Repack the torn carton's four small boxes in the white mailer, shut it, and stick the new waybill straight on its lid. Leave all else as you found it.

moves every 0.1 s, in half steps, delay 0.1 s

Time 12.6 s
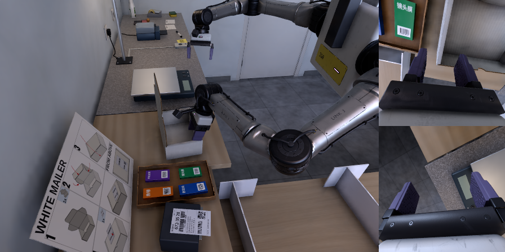C541 R512625522494591458401500514094e582580588 L503658421475597494477500597051e566617360

L472554493
L485554496499500502497
L495546496
L498534499
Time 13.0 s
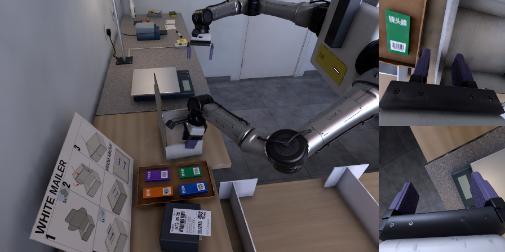C541 R512625522494591458401500514094e582580588 L498669420475597494477500597040e566620364

L500518500
hold
hold
L500500500500500500460
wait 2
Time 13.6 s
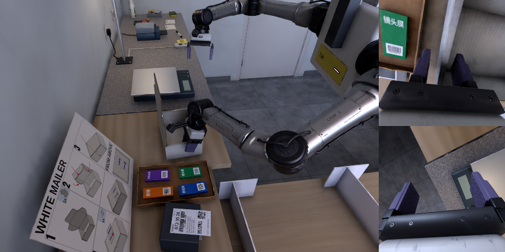C541 R512625522494591458401500514094e582580588 L498672420475597494477500597040e567622364

hold
hold
hold
hold
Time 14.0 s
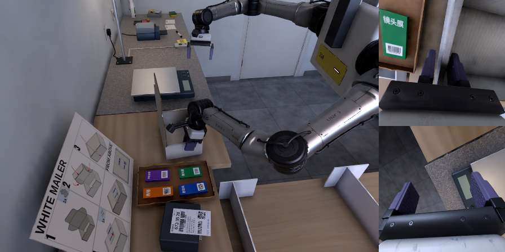C541 R512625522494591458401500514094e582580588 L498672420475597494477500597019e567622364

hold
hold
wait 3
L511492506500502500500
L523488513500504500500
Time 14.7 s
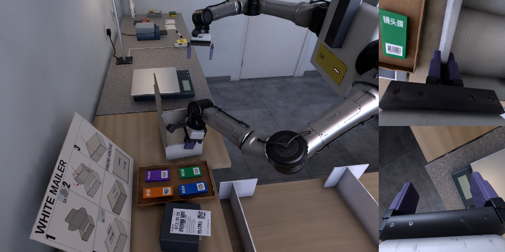C541 R512625522494591458401500514094e582580588 L499672420475597494477500597009e567622364

L541488525500510500500
L557494535501514498500
L564498541501516498500e512506489
L563502540500516500500
